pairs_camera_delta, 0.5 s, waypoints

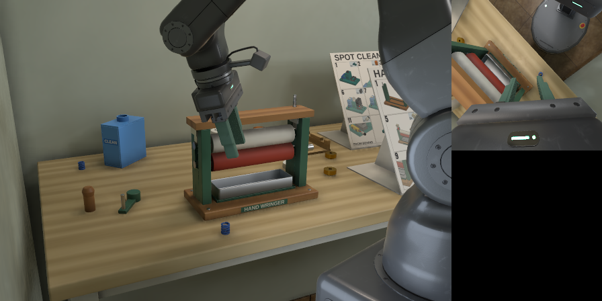R 17 -11 796, 27 87 41, -26 48 -84, 42. Base. Camera 1230, 0 -95 -32

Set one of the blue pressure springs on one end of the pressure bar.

position x=-11 y=+66 z=-1 rotation rx=-3.8 ry=-47.7 rz=-26.4 | base forward=+0 left=+0 turn_left=+0.0
